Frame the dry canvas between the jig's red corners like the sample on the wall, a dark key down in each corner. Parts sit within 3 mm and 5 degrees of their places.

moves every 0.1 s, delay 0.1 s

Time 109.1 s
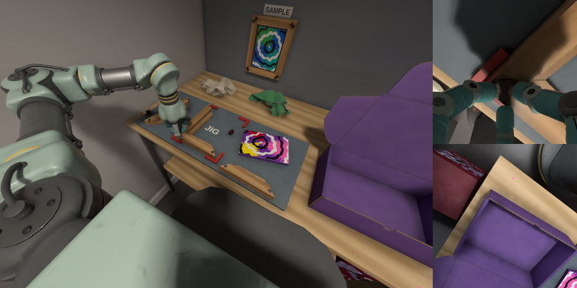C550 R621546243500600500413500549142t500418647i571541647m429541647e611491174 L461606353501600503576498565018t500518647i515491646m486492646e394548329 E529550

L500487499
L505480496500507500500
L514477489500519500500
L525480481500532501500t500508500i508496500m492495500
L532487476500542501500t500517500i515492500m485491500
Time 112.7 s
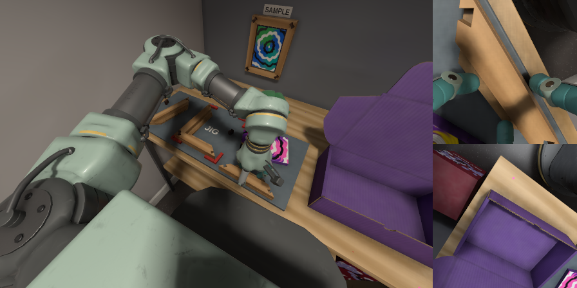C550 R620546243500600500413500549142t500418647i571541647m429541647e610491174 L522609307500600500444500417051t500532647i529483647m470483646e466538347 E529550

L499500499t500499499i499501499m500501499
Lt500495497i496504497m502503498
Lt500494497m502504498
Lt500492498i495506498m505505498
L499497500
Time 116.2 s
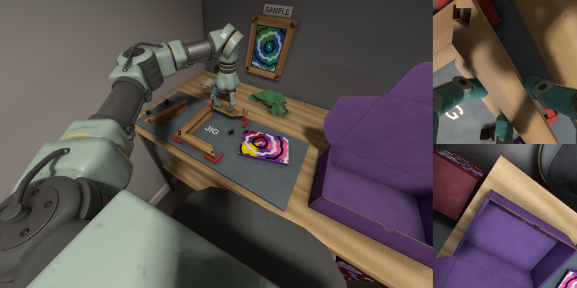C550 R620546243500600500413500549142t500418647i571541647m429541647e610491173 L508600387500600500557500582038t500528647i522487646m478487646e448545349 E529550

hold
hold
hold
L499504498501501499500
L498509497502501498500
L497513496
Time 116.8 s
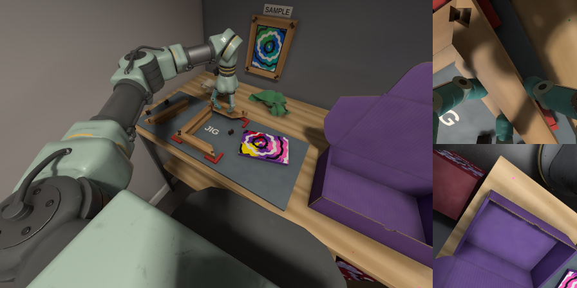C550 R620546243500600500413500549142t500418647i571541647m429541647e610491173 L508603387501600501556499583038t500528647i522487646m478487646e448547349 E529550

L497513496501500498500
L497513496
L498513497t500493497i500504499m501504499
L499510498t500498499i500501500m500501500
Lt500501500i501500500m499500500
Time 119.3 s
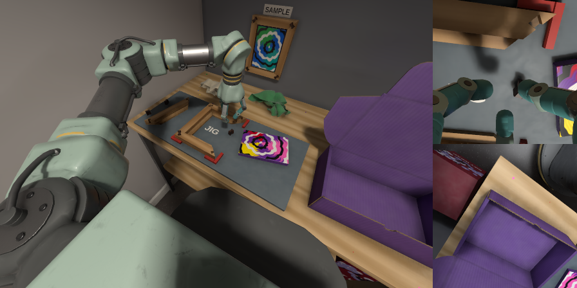C550 R620546243500600500413500549142t500418647i571541647m429541647e610491173 L510598365500600501600500498027t500522646i518490646m482490646e441540348 E529550

L501512486500519500500t500498499i496502499m504502499
L500510494t500499500i501499501m499499501
Lt500496499i497502499m503502499
Lt500501501i501499501m499499501
L499499499t500497499i496502499m504502499
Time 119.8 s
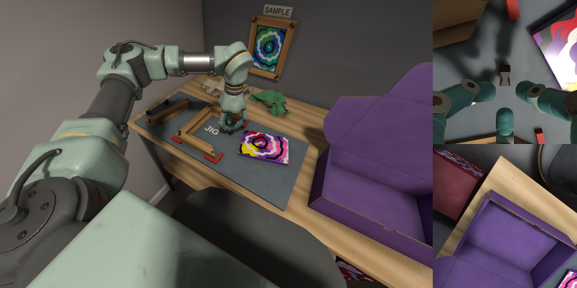C550 R620546243500600500413500549142t500418647i571541647m429541647e610491173 L511602358500600501595500468023t500520646i516491646m484491646e441542348 E529550

Lt500500501i502499501m498499501
L499500499
L499504500
L499510500
L499517500499499501500
L499520499
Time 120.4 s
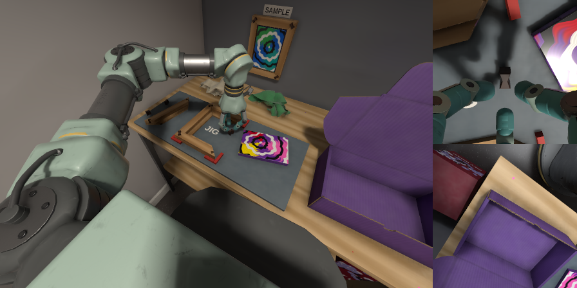C550 R620546243500600500413500549142t500418647i571541647m429541647e610491173 L511604358500600501595500469023t500519647i517490646m483490646e441543348 E529550

L500518499
L500513499t500494499i495503500m504502500
L499508499i492505500
Lt500495500i496502500m504502500
Lt500496500i496503500m504502500
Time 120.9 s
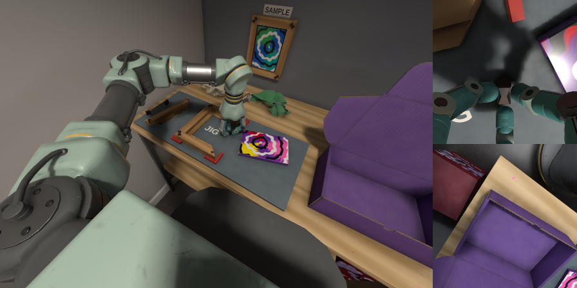C550 R620546243500600500413500549142t500418647i571541647m429541647e610491173 L511611358499600500595500469013t500514646i512493647m486492647e442547348 E529550

L499499500t500496500i497502500m504502500
Lt500499500i499501500m502501500
Lt500498499i496502498m503502498
Li496502497
L499496499t500496498i495503497m503502498
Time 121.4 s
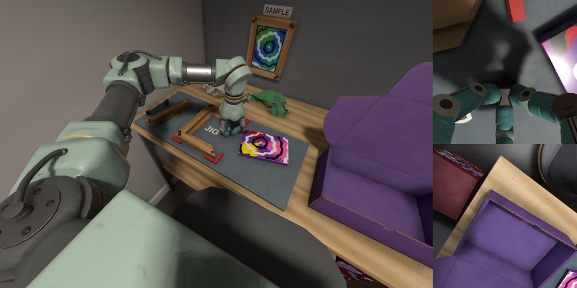C550 R620546243500600500413500549142t500418647i571541647m429541647e610491173 L511611358499600500595500469008t500512647i510494647m490494646e442547348 E529550

L499488499i496503498
L499477500
L498464502500501500500i497504499
L493460510500504500500
L483468527501511500500
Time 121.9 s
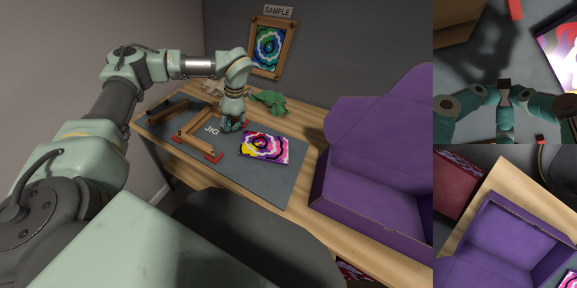C550 R620546243500600500413500549142t500418647i571541647m429541647e610491173 L511604358499600500595500469007t500512646i510494647m490495645e442544348 E529550

L474482544501517500500
L467493556501521500500
L465498561501522500500
L465499561501523500500
L466500560502523501500
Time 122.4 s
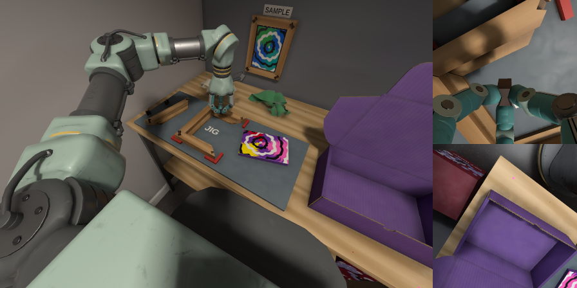C550 R620546243500600500413500549142t500418647i571541647m429541647e611491173 L501598378500600501584501446007t500512646i510494647m491495645e437537347 E529550

L468503557502522501500
L472508548502519501500
L482515531501513500500
L490517514
L497513503i497505497m502501500
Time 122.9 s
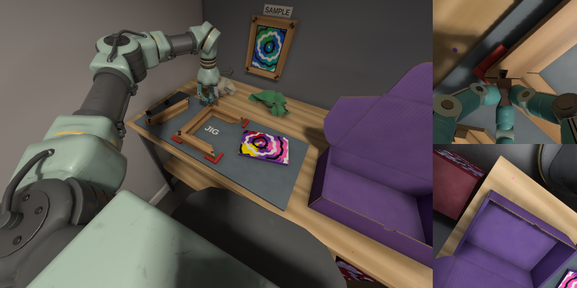C550 R620546243500600500413500549142t500418647i571541647m429541647e611491173 L489601399499600502567502426007t500512646i510494647m491495645e440537347 E529550

hold
L500500499
hold
hold
L499499499499501500500
L500499499498501500500
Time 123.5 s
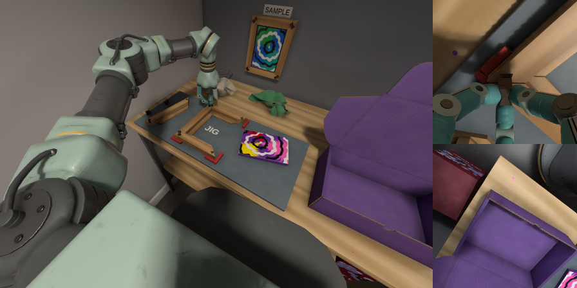C550 R620546243500600500413500549142t500418647i571541647m429541647e610491173 L489604399499600502566502425007t500512646i510495646m491495646e440539348 E529550

L500500499
L500501499
L499504499
L499506499t500497499i497503498m501501499
L499506499t500499500i499501500
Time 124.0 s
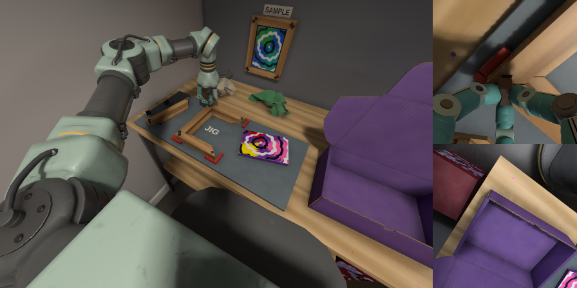C550 R620546243500600500413500549142t500418647i571541647m429541647e610491173 L489604399499600501566501425007t500512646i510495646m491495646e441540348 E529550

L499504499t500501500i501500500m499500500
Lt500502500i502499500m498499500
Lt500503499i503498499m497498500
Lt500504499i504498499m496497500
Lt500503500i504498500m496497500
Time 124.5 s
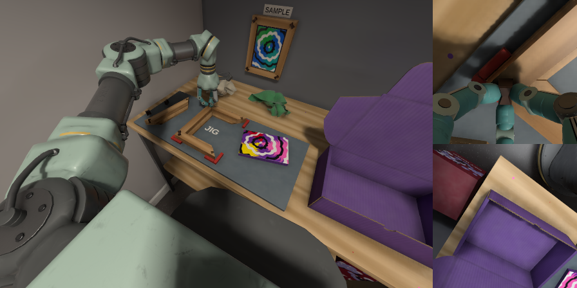C550 R620546243500600500413500549142t500418647i571541647m429541647e610491173 L489606399499600500566501425011t500514646i512493646m489494646e441541348 E529550

Lt500502501m496498501
L500498499t500501501
L500492499t500501500
L498485499
L487478498i500499500
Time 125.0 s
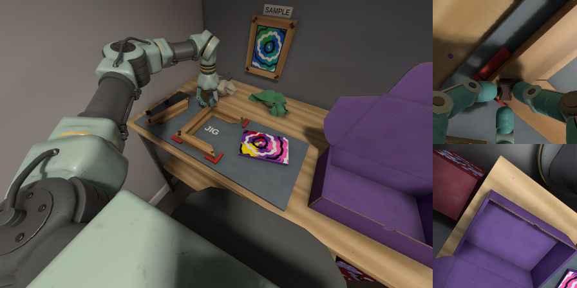C550 R620546243500600500413500549142t500418647i571541647m429541647e610491173 L489606399499600500566501425019t500518647i516492646m485491646e441541348 E529550

L474476496t500504500i504497500m496498500
L457482494500498500500t500513500i511493500m489493500
L446490493t500518500i516491500m484490500
L439497493499497500500t500515500
L438499493499497500500
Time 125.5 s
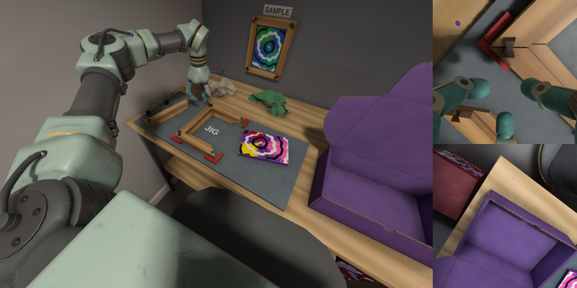C550 R620546243500600500413500549142t500418647i571541647m429541647e610491173 L478599398499600501567501426041t500529647i524486646m476486647e430536346 E529550

L438499493
L439499493500497500500
L441500493m499500500
L446502493500497500500
L461507495
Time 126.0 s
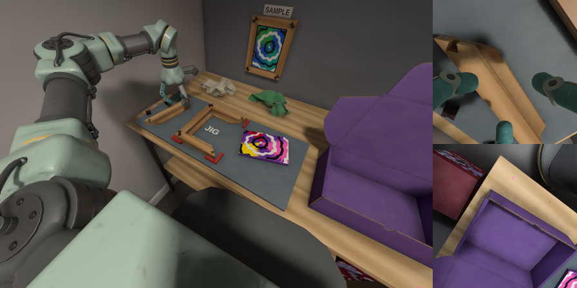C550 R620546243500600500413500549142t500418647i571541647m429541647e611491173 L453599396500600500570500428058t500537647i532482646m468481647e411537339 E529550

L477511497
L492509499
L498505499
hold
hold
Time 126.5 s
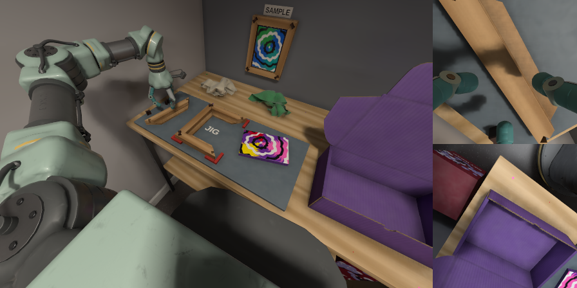C550 R621546243500600500413500549142t500418647i571541647m429541647e611491173 L442602395500600500571500429059t500537647i532482646m468481647e405539335 E529550

hold
hold
L500506499
L500513499
L500520499
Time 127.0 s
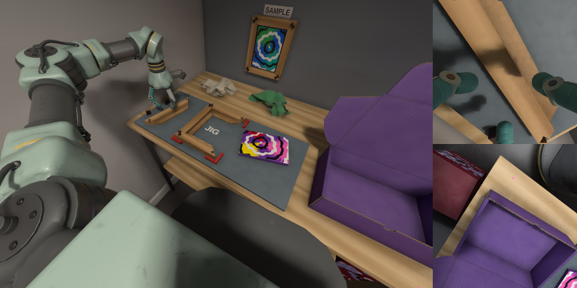C550 R620546243500600500413500549142t500418647i571541647m429541647e611491173 L442603395500600500571500429059t500537647i532482646m468481647e405539335 E529550

L500520499t500496500i497502500m504502500
L500515499t500488500i490506500m510506500
L500508498t500488500m510506500
Lt500489500i490505500m510506500
Lt500499499i498501499m502501499
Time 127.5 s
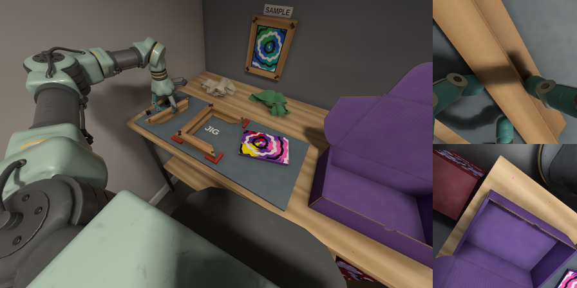C550 R620546243500600500413500549142t500418647i571541647m429541647e611491173 L442610395500600500571500429042t500529647i525485647m475485647e405542336 E529550

Lt500496497i496504497m505504497
Li497505497m504505497
Lt500491498i495506498m506506498
L500497499m504506498
L500489499t500492498
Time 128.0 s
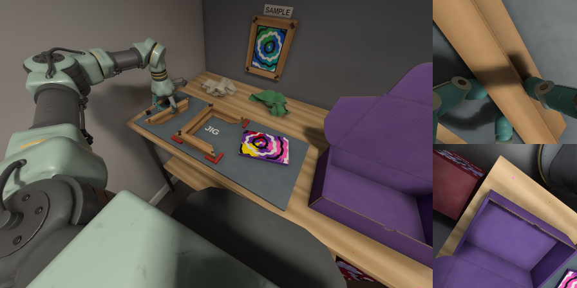C550 R620546243500600500413500549142t500418647i571541647m429541647e611491173 L442610395500600500571500429037t500528646i522486645m479486646e405543336 E529550

L500480499500499500500i497506498
L502466499500498500500
L505458496500493500500
L515463490500480500500i495504498m505504498
L526476483500465500500
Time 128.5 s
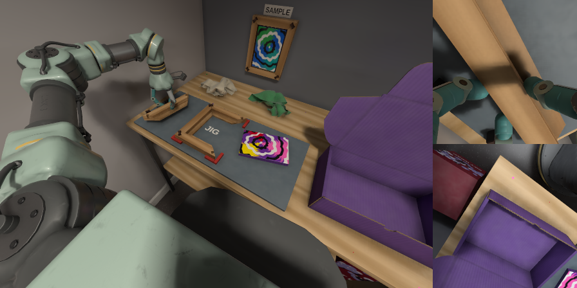C550 R620546243500600500413500549142t500418647i571541647m429541647e611491173 L443602394500600500573500431036t500528647i521487645m480487646e405539335 E529550

L535489478500454500500
L538496476500450500500
L538498476500449500500i497505499m503506499
L538498476500448499500
L537498476500448499500
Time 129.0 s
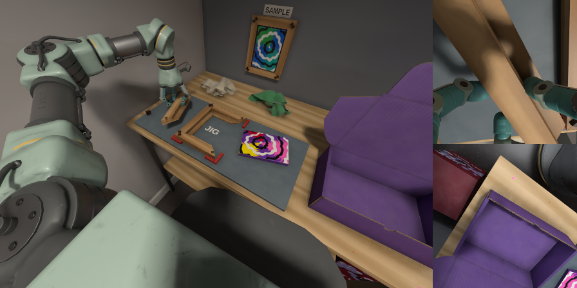C550 R620546243500600500413500549142t500418647i571541647m429541647e611491173 L456596387500600500599500484034t500528647i520486645m481486645e406538336 E529550

L537498476500448499500
L538499476500448499500
L538498476500448499500
L538498477500448500500
L538498476499448500500
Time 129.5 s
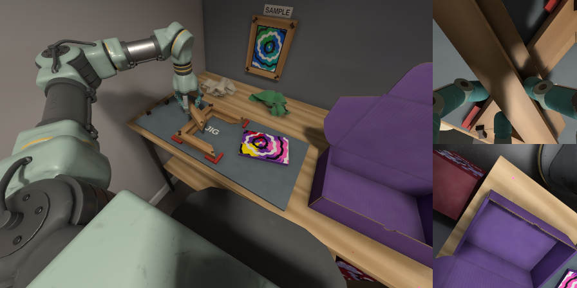C550 R620546243500600500413500549142t500418647i571541647m429541647e611491173 L472596377500600500583499556034t500528647i519486646m481486646e412540339 E529550

L537498476499448500500
L537499476499448499500i498506499m502506498
L537498476500448499500
L537498477500448499500
L537498477500448500500e533516511
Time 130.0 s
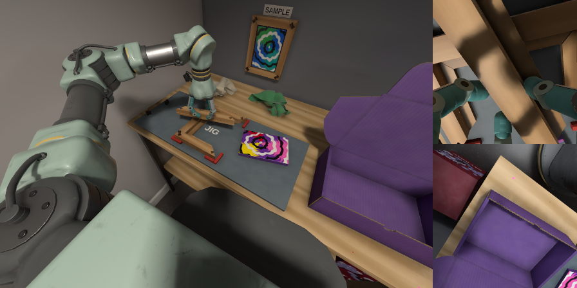C550 R620546243500600500413500549142t500418647i571541647m429541647e611491173 L487596367501600500523500597034t500528647i520487646m481487646e421544344 E529550

L538499477499448500500e534516509
Re500499503 L538499476499448500500e536517509
L537499476499448499500
L536501477500449499500
L533506479500453500500
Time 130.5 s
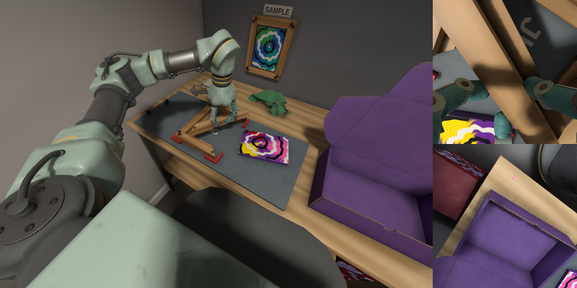C550 R620546243500600500413500549142t500418647i571541647m429541647e610491173 L503596358501600500450501587034t500529647i520487646m481487646e435550347 E529550

L524513485500466500500i499506498m501506498
L513518491500481500500
L503514497
L499508499
hold
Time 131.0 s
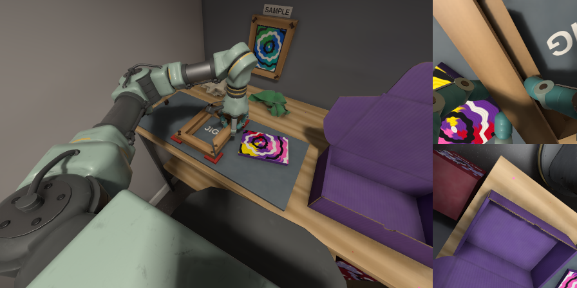C550 R620546243500600500413500549142t500418647i571541647m429541647e610491173 L513601352501600500417500556034t500529647i520487646m481487645e443557348 E529550

L499499499
hold
L500499499
L500504499500499502500
L500509499500499504500
L498513499
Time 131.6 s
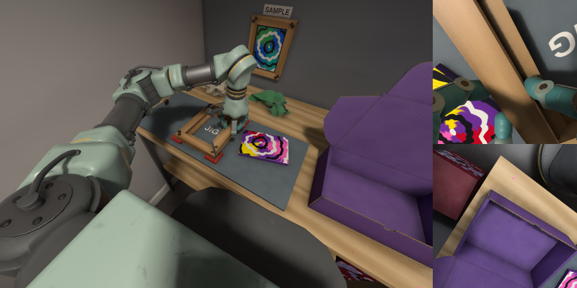C550 R620546243500600500413500549142t500418647i571541647m429541647e610491173 L513603352500600500417500556034t500529647i520487645m481487645e445558348 E529550

L497513501m500506499
L496514501
L497513501t500494498i500504499m500504499
L497510500t500498500i500501500m500501500
Lt500501500i501499500m500499500
